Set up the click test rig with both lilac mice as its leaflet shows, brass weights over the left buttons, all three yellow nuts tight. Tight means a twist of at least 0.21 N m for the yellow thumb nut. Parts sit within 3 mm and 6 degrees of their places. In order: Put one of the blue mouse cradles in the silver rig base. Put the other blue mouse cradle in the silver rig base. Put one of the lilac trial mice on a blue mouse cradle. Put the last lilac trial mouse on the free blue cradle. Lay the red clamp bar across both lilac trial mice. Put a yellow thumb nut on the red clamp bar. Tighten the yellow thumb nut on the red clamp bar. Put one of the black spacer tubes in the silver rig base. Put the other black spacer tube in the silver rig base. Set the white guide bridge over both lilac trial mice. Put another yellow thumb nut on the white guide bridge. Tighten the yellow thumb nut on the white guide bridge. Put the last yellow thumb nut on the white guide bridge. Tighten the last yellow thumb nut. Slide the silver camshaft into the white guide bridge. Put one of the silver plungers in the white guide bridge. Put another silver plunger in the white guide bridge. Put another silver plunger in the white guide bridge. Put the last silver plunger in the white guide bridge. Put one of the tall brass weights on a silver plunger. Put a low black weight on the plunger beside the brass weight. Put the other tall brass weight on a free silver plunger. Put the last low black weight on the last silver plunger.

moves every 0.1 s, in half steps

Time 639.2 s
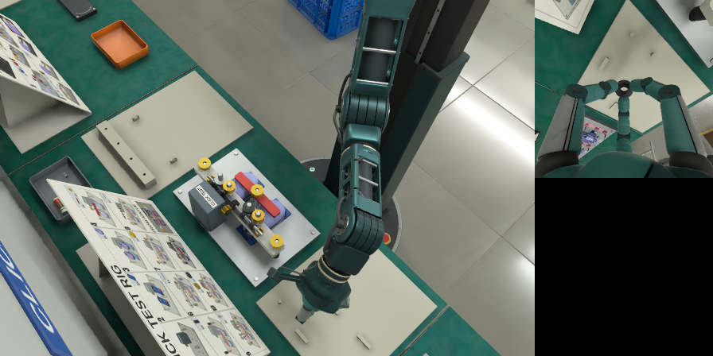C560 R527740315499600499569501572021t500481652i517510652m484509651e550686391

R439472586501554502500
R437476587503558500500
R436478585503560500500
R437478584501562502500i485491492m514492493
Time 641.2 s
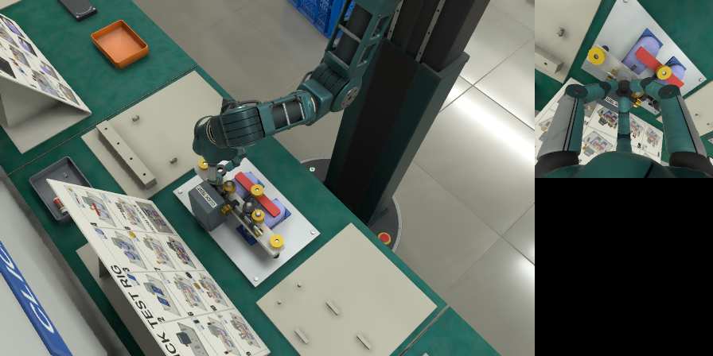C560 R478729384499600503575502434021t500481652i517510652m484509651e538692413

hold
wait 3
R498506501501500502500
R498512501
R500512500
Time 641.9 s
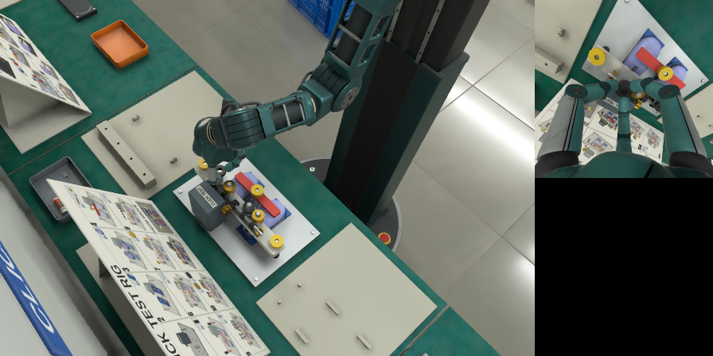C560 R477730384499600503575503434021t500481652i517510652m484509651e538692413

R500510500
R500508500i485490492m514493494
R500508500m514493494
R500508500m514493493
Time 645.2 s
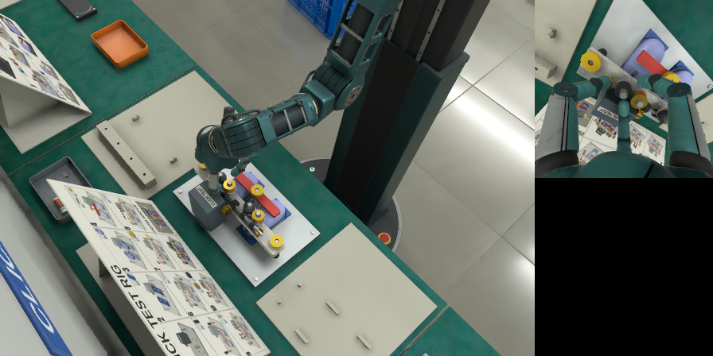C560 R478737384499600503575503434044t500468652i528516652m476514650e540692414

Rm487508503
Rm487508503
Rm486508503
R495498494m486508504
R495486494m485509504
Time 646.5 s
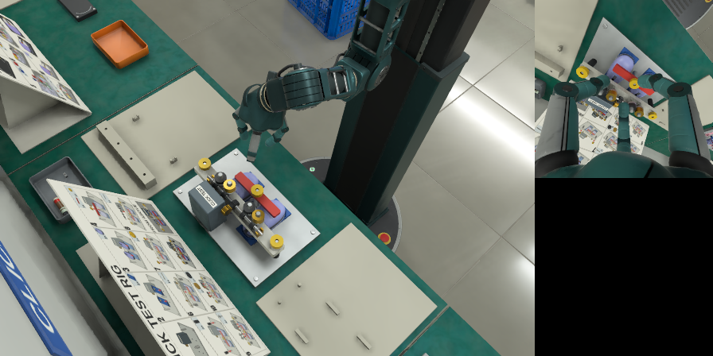C560 R499720396486599494574506433049t500468653i528516652m471517653e557695430

R550488531494498505500
R532492520497500503500
R519496510
hold
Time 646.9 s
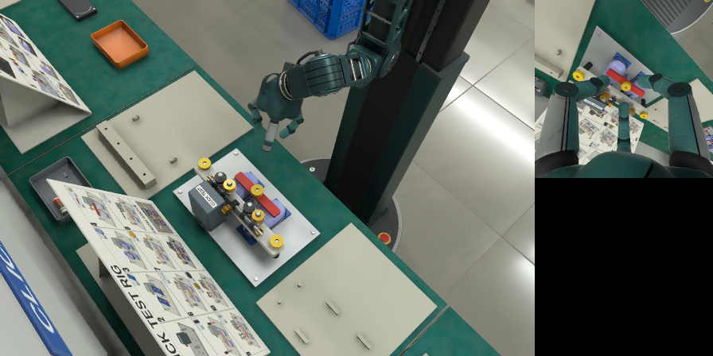C560 R506719400484598491574506433048t500468653i528516652m472516652e563694439

R501500502500500500500
hold
hold
hold
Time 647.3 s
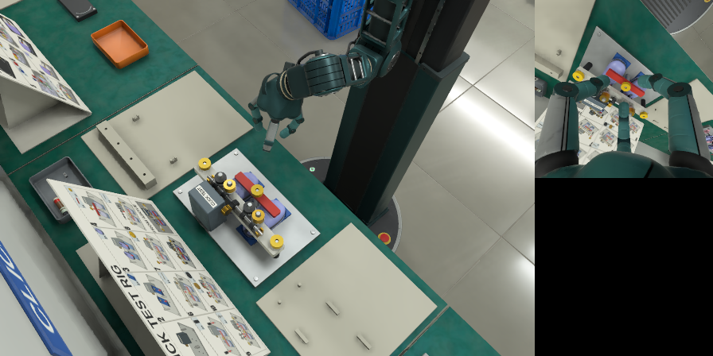C560 R506719400484598491574506433048t500468653i528516652m472516652e564694440

hold
hold
hold
hold
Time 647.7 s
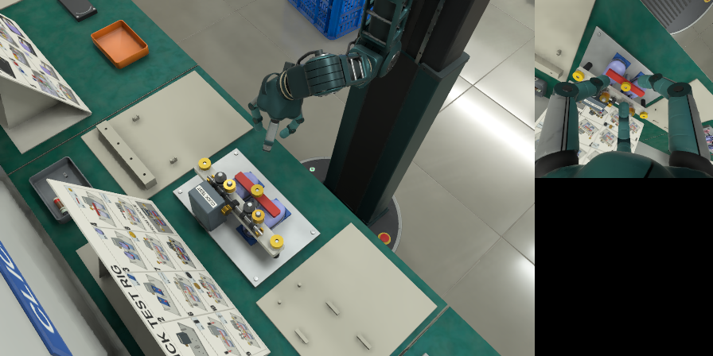C560 R506719400484598491574506433048t500468653i528516652m472516652e564694439

hold
hold
hold
hold
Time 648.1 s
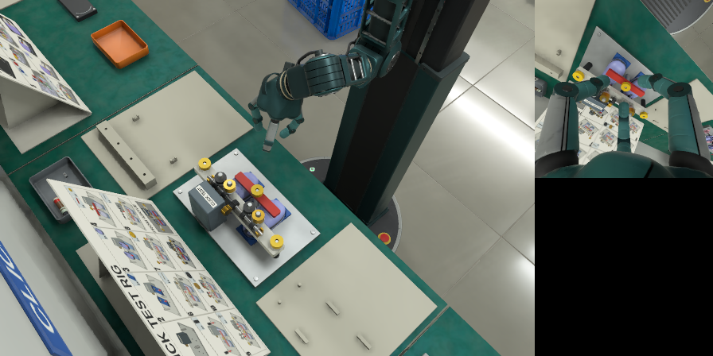C560 R506719400484598491574506433048t500468653i528516652m472516652e564694439

done
